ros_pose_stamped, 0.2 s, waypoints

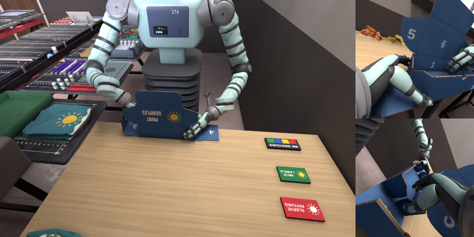R 445 -56 44, 21 16 -97, -15 98 13, 47, tips 14 11 104, 18 71 106, 3 70 106. L 430 109 23, 7 -91 -42, -99 -2 -12, 81, tips 13 15 100, 18 -99 98, 4 -96 102. Base. Camera 1010 164 562, -76 -11 -64, -12 99 -3
right_pose: {position: {x: 0.4445, y: -0.0561, z: 0.0435}, orientation: {x: -0.070, y: 0.989, z: 0.073, w: 0.109}}
right_gripper: {position: 0.0472}
right_thumb: {thumb_x: 0.0135, thumb_y: 0.0107, thumb_z: 0.1043}
right_index: {index_x: 0.0180, index_y: 0.0705, index_z: 0.1057}
right_middle: {middle_x: 0.0034, middle_y: 0.0705, middle_z: 0.1056}
left_pose: {position: {x: 0.4302, y: 0.1087, z: 0.0227}, orientation: {x: 0.579, y: -0.611, z: 0.419, w: 0.340}}
left_gripper: {position: 0.0806}
left_thumb: {thumb_x: 0.0131, thumb_y: 0.0154, thumb_z: 0.0997}
left_index: {index_x: 0.0184, index_y: -0.0994, index_z: 0.0978}
left_middle: {middle_x: 0.0035, middle_y: -0.0964, middle_z: 0.1019}
base: {forward: 0.0000, left: 0.0000, turn_left: 0.000}

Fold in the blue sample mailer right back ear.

right_pose: {position: {x: 0.4469, y: -0.0550, z: 0.0882}, orientation: {x: -0.044, y: 0.987, z: 0.082, w: 0.129}}
right_gripper: {position: 0.0485}
right_thumb: {thumb_x: 0.0125, thumb_y: 0.0087, thumb_z: 0.1043}
right_index: {index_x: 0.0180, index_y: 0.0703, index_z: 0.1057}
right_middle: {middle_x: 0.0034, middle_y: 0.0704, middle_z: 0.1057}
left_pose: {position: {x: 0.4303, y: 0.1081, z: 0.0216}, orientation: {x: 0.580, y: -0.611, z: 0.418, w: 0.341}}
left_thumb: {thumb_x: 0.0127, thumb_y: 0.0040, thumb_z: 0.1028}
left_index: {index_x: 0.0176, index_y: -0.0946, index_z: 0.0997}
left_middle: {middle_x: 0.0033, middle_y: -0.0870, middle_z: 0.1040}
base: {forward: 0.0001, left: 0.0000, turn_left: 0.000}
